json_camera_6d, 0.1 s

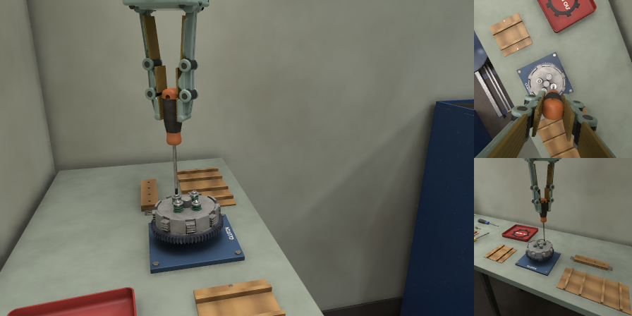R -114 -92 663, 0 95 32, -94 -11 31, 31. Base. Camera 395, 0 -95 -32
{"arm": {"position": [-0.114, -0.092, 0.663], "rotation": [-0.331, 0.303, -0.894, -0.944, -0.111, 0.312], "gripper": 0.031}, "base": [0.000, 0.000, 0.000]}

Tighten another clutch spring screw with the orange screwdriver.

{"arm": {"position": [-0.115, -0.089, 0.662], "rotation": [-0.634, 0.249, -0.733, -0.774, -0.202, 0.601], "gripper": 0.021}, "base": [0.000, 0.000, 0.000]}
